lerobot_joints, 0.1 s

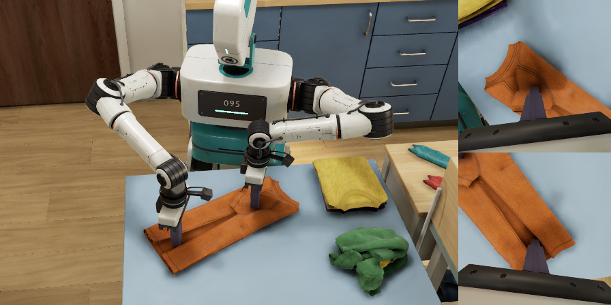R joints 116 17 -119 79 -61 77 -34, 518 -95 835, -1 0 -100, 100 -7 -1, 0. L joints 116 33 -104 121 109 -80 -9, 345 100 840, 0 0 -100, 100 -6 0, 0. Torso joints 205. Base. Camera 1490 167 2037, -75 -10 -66, -14 99 2
{"right_j1.pos": 116.0, "right_j2.pos": 17.1, "right_j3.pos": -118.7, "right_j4.pos": 78.8, "right_j5.pos": -60.6, "right_j6.pos": 76.8, "right_j7.pos": -34.0, "right_grip.pos": 0, "left_j1.pos": 116.3, "left_j2.pos": 32.7, "left_j3.pos": -103.9, "left_j4.pos": 121.3, "left_j5.pos": 109.2, "left_j6.pos": -79.8, "left_j7.pos": -9.3, "left_grip.pos": 0, "t1.pos": 205.4, "forward.pos": 0.0, "left.pos": 0.0, "turn_left.pos": 0.0}

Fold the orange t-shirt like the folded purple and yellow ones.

{"right_j1.pos": 113.8, "right_j2.pos": 13.7, "right_j3.pos": -117.2, "right_j4.pos": 73.2, "right_j5.pos": -61.1, "right_j6.pos": 77.9, "right_j7.pos": -41.0, "right_grip.pos": 0, "left_j1.pos": 116.7, "left_j2.pos": 31.9, "left_j3.pos": -104.1, "left_j4.pos": 121.7, "left_j5.pos": 109.4, "left_j6.pos": -79.2, "left_j7.pos": -2.9, "left_grip.pos": 0, "t1.pos": 205.2, "forward.pos": 0.0, "left.pos": 0.0, "turn_left.pos": 0.0}
